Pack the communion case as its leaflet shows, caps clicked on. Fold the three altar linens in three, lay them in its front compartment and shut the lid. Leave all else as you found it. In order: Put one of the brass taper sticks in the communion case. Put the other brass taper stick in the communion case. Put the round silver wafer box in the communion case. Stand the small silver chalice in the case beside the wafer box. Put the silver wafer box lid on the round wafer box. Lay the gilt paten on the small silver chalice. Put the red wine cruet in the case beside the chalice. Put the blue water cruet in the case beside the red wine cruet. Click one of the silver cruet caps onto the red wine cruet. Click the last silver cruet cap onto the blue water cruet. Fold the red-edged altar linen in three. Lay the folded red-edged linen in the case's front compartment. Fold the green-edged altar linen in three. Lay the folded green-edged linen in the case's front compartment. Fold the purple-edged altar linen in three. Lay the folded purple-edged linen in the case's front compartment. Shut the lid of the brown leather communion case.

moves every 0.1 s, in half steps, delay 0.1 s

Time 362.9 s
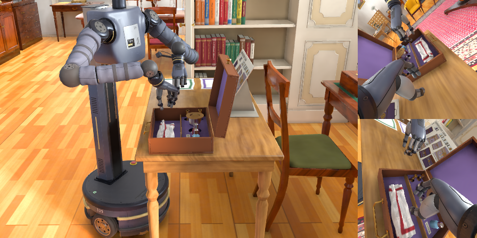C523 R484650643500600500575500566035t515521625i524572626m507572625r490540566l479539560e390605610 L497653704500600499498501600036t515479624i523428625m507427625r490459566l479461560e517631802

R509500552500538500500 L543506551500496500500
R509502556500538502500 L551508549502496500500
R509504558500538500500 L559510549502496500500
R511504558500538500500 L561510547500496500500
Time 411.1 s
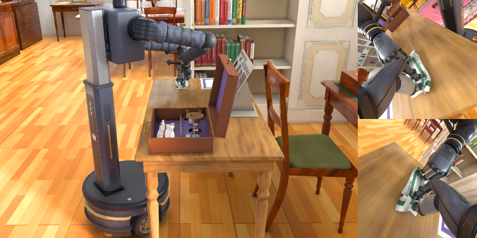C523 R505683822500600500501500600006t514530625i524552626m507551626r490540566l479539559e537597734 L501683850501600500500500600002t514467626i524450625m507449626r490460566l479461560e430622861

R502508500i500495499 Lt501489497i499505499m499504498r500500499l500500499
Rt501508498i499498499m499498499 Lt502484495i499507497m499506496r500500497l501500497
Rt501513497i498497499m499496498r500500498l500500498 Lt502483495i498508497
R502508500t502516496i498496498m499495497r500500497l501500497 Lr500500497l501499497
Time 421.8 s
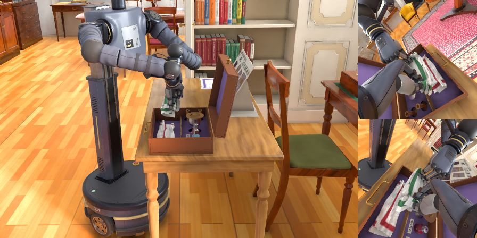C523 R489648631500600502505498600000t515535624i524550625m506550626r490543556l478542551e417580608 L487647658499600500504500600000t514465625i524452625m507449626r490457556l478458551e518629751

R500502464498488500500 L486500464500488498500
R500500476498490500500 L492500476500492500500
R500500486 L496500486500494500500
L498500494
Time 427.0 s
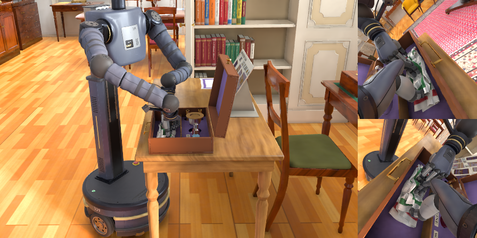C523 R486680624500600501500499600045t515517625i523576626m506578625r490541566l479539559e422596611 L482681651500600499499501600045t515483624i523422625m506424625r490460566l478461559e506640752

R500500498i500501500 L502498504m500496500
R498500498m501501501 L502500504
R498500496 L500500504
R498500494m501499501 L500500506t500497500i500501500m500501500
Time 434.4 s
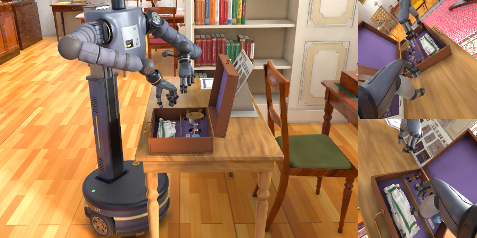C523 R484651648500600500587501550036t515521624i524572625m507573625r490540566l478539560e396574605 L507654708500600500493500600036t515479625i524428625m507428625r490460566l479461560e522625809

R515502546500538500500 L561510543500494502500
R515504546500538500500 L563510541500494500500
R515504546500538498500 L560510539
R517504548500538498500 L558508535500496500500
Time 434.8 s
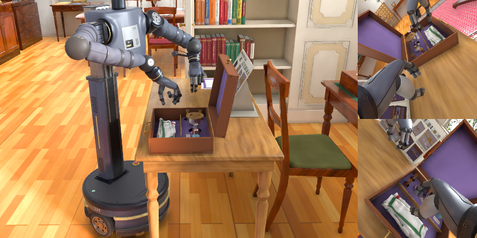C523 R487651658499600500597501523036t515521624i524572625m507573625r490540566l478539560e404578606 L520656718500600500490500599036t515479625i524428625m507428625r490460566l479461560e521617821

R517504548500540500500 L554508533500494500500
R517504550500540500500 L548508529
R517504552500538498500 L540506525500496500500
R515504554500536498500e578532525 L530504522500496500500
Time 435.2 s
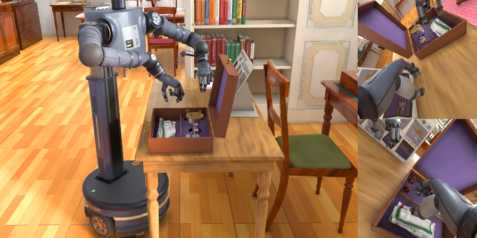C523 R491652669500600500600500494036t515521624i524572625m507573625r490540566l478539560e417586608 L531657724500600500486500599036t515479625i524428625m507428625r490460566l479461560e520611827

R515506554500536500500e584528531 L522502520502496498500
R515506556500536500500e589530541 L518500516
R513508558500536500500e589534551 L514500514500500500500
R513508560500536500500e587534557 L512500514
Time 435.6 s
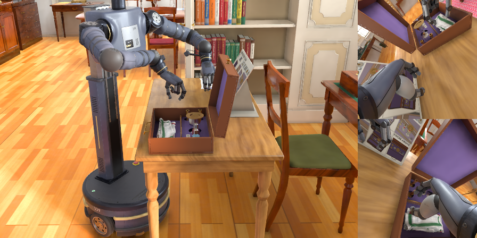C523 R494654681500600500594500467036t515521624i524572625m507573625r490540566l478539560e436593617 L535658728500600500485500599036t515479625i524428625m507428625r490460566l479461560e519608830

R515508562500536500500 L512500512
R515510564500536500500 L510500510
R513510564500534500500 L508500510
R511510560500532500500 L506500508
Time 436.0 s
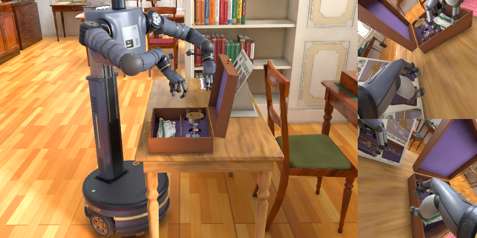C523 R498656695500600500582500443036t515521624i524572625m507573625r490540566l478539560e453602632 L538658730500600500485500599036t515479625i524428625m507428625r490460566l479461560e519606832

R511510554498528500500 L504500504
R509508544498524500500e539518560 L502500502
R506506534500518500500e533498546
R504504522500512500500e524488528
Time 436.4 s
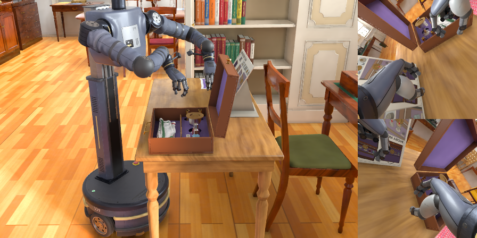C523 R500657705500600500570500429036t515521624i524572625m507573625r490540566l478539560e462606646 L538658731500600500485500599036t515479625i524428625m507428625r490460566l479461560e518606832

R502502512500506500500e514490516
Re506494506
R500500500
hold
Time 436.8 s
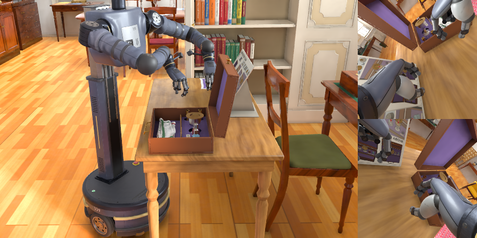C523 R500658707500600500568500427036t515521624i524572625m507573625r490540566l478539560e464604648 L538658731500600500485500599036t515479625i524428625m507428625r490460566l479461560e518606832

L500498500
B500500501
B500500506
B500500514
B500500523
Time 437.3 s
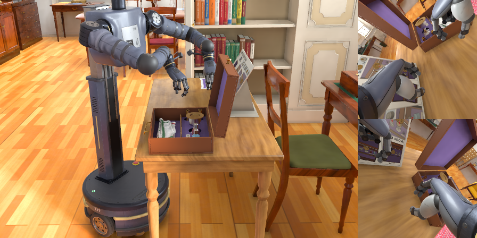C523 R501658708500600500569500428036t515521624i524572625m507573625r490540566l478539560e466604649 L539657733500600500483500599036t515479625i524428625m507428625r490460566l479461560e517606834

R500500502 L500500502 B500500531
B500500539
R500500502 L500500502 B500500546
B500500553
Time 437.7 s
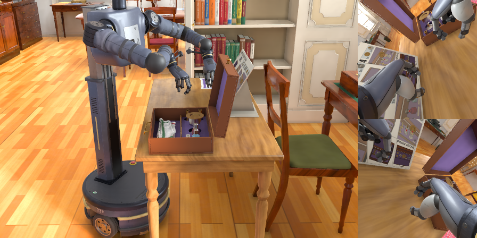C523 R504658719500600500577500436036t515521624i524572625m507573625r490540566l478539560e476604655 L539658748500600500472500596036t515479625i524428625m507428625r490460566l479461560e506606846

L500500502500498500500 B500500559
R500498502 B500500565
B500500570
L498500500 B500500574
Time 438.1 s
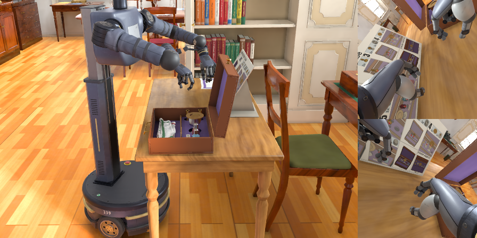C523 R508658737500600500588500453036t515521624i524572625m507573625r490540566l478539560e493604669 L536658772500600500453500588036t515479625i524428625m507428625r490460566l479461560e484605862

B500500577
B500500579
B500500580
B500500581
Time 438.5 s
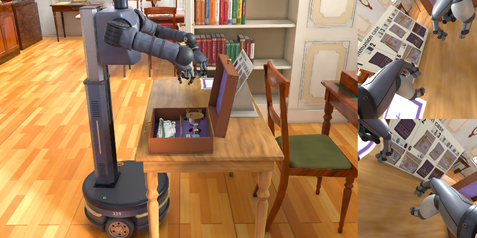C523 R507658760500600500597500475036t515521624i524572625m507573625r490540566l478539560e508604690 L526658801500600500433500575036t515479625i524428625m507428625r490460566l479461560e454605875

B500500581
B500500580
B500500577
B500500574
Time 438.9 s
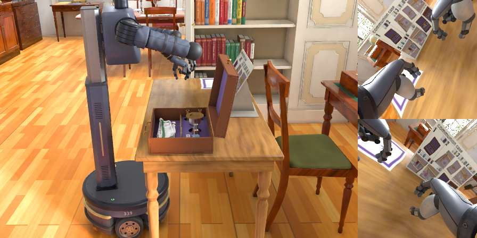C523 R500658782500600500600500499036t515521624i524572625m507573625r490540566l478539560e518604715 L509658826500600500417500556036t515479625i524428625m507428625r490460566l479461560e421605881

B500500570
B500500565
B500500560
B500500553
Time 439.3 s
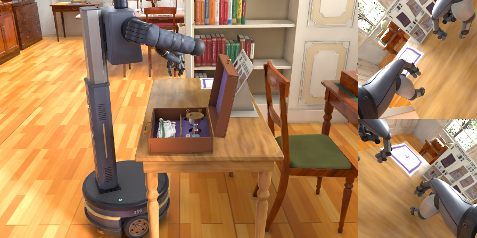C523 R491658798500600500598500520036t515521624i524572625m507573625r490540566l478539560e522604737 L490658844500600500408500538036t515479625i524428625m507428625r490460566l479461560e393605880

B500500546
B500500539
R502500498 B500500532
L502500498 B500500523
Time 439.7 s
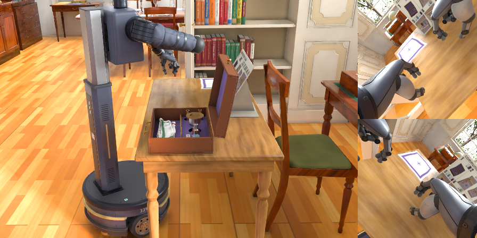C523 R483658808500600500595500532036t515521624i524572625m507573625r490540566l478539560e522604750 L477658852500600500404500526036t515479625i524428625m507428625r490460566l479461560e377605876

B500500514
R502500498 L502498498500502500500 B500500506
hold
L502500500
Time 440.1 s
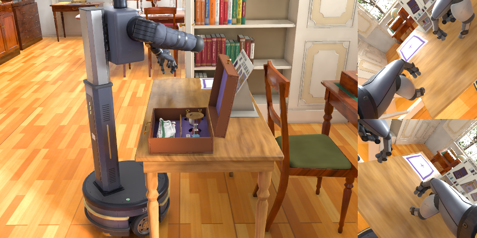C523 R482658809500600500594500534036t515521624i524572625m507573625r490540566l478539560e522604753 L475657854500600500403500525036t515479625i524428625m507428625r490460566l479461560e373606875

hold
hold
hold
R504500500t500498500i500502500m500502500 L506500500t500502500i500498500m500498500
R510502500 L512502500
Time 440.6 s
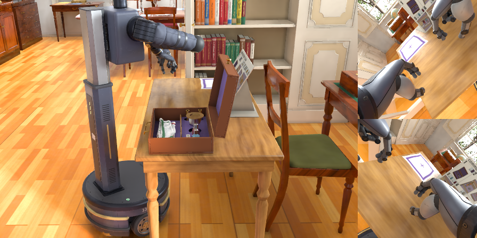C523 R482658809500600500594500534036t515521624i524572625m507573625r490540566l478539560e523604753 L475658854500600500403500525036t515479625i524428625m507428625r490460566l479461560e374606875

R522506502 L522506502
R532508504500502500500 L534508504500502500500
R542510505 L548510503
R550512505500502500500 L558512505500502500500
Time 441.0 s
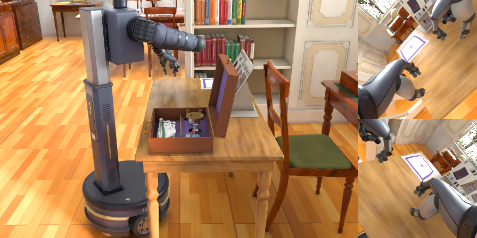C523 R487659810500600500594500534040t515520624i524574625m507574625r490540566l478539560e525604749 L481659854500600500403500526040t515480625i524426625m507426625r490460566l479461560e381612875

R558514505 L564514507
R564516507500502500500e522488470 L570514507500502500500
R566516509500504500500e522484472 L572514505
R564514507 L572516505502502500500
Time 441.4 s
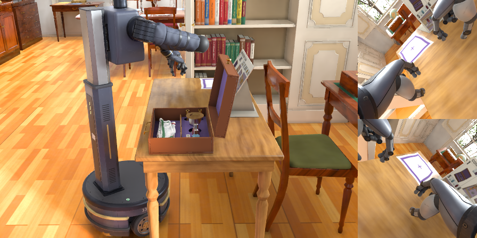C523 R501662811500600500595500532040t515520624i524574625m507574625r490540566l478539560e530601743 L496662856500600499404500527040t515480625i524426625m507426625r490460566l479461560e396619873

R564514507502502500500 L572516507502502498500
R564514507502502500500 L572514507500502498500
R564516507500502500500 L572514507500502500500
R564516507500504500500 L572516507502502500500
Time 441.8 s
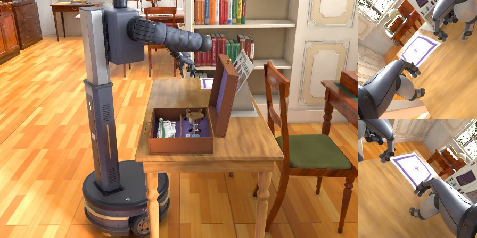C523 R515666813500600500595500530040t515520624i524574625m507574625r490540566l478539560e532601737 L512666857500600499404500529040t515480625i524426625m507426625r490460566l479461560e413622869

R564516507e508494486 L570516507502502498500
R562518507e506494490 L570516507500502498500
R560522507500502498500e502502492 L568522505500502498500
R556528507e500508494 L564528505
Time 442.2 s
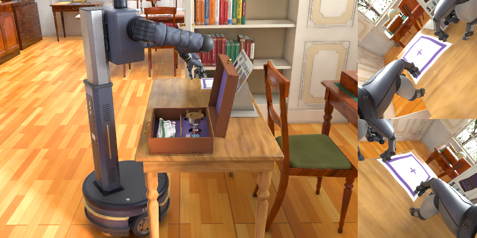C523 R529670815500600500596500528040t515520624i524574625m507574625r490540566l478539560e533601735 L528670859500600499405500530040t515480625i524426625m507426625r490460566l479461560e428623863

R548534505e498512496 L556534505502502500500
R542536503e496516496 L548536503
R532532504e496512498 L538532502
R524524504 L528526502
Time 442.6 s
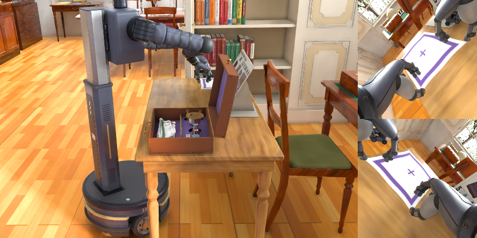C523 R539677816500600499596500528040t515520624i524574625m507574625r490540566l478539560e533603734 L539677860499600500405499532040t515480625i524426625m507426625r490460566l479461560e441622856

R516516502 L518516502
R508510502 L510510500
R504504500 L506504500
hold
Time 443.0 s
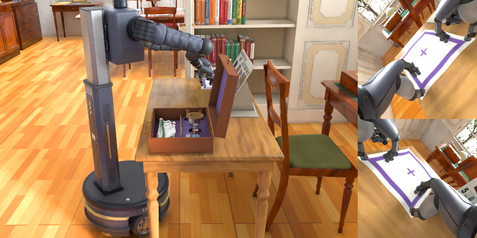C523 R542681816500600500596500528040t515520624i524574625m507574625r490540566l478539560e532605734 L543681860500600500405500532040t515480625i524426625m507426625r490460566l479461560e445621853

R500498500
hold
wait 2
R498504500 L498504500
R498510500 L500510500
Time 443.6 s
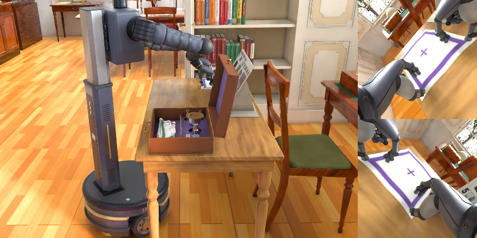C523 R543681816501600500596499528040t515520624i524574625m507574625r490540566l478539560e532605735 L543681860500600500405500532040t515480625i524426625m507426625r490460566l479461560e445621853

R496516500 L500516500
R496516500 L500516500
R496514498 L500512500
R498508498
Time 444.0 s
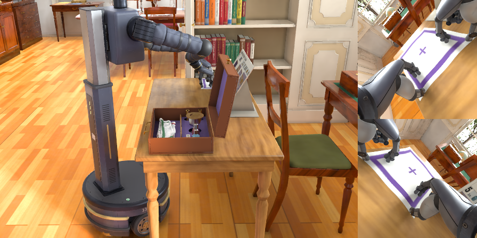C523 R542683817501600500596499528040t515520624i524574625m507574625r490540566l478539560e531607735 L543684860500600500405500532040t515481625i524426625m507426625r490460566l479461560e446622852

hold
L500506500
Rt500498500 L500508500
Rm499500500 Lt501500500
hold
Rt500498501
hold
Rt501497501 Lm500499500
hold
